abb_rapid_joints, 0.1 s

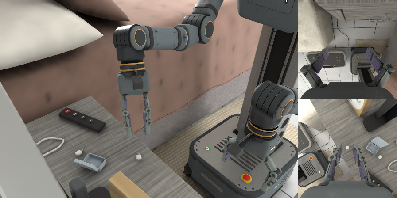R joints 47 -17 61 10 -91 -48, 666 13 798, 23 41 -88, 87 -50 0, 32. L joints 17 7 100 7 -112 1, 508 249 715, 8 0 -100, 0 -100 0, 106. Torso joints 575. Camera 980 445 1301, -50 -62 -61, -77 63 -1
T_ROB_R: MoveAbsJ [47.1,-16.6,61.1,9.7,-90.6,-47.8], vmax, fine, tool0;
T_ROB_R: g_MoveTo 32.2;
T_ROB_L: MoveAbsJ [17.1,6.8,100.2,7.2,-112.1,1.2], vmax, fine, tool0;
T_ROB_L: g_MoveTo 106.0;
Set_torso [574.9];

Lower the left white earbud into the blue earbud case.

T_ROB_R: MoveAbsJ [47.0,-16.5,60.7,9.8,-90.2,-47.9], vmax, fine, tool0;
T_ROB_L: MoveAbsJ [16.9,6.7,99.7,7.1,-111.5,1.2], vmax, fine, tool0;
Set_torso [549.5];
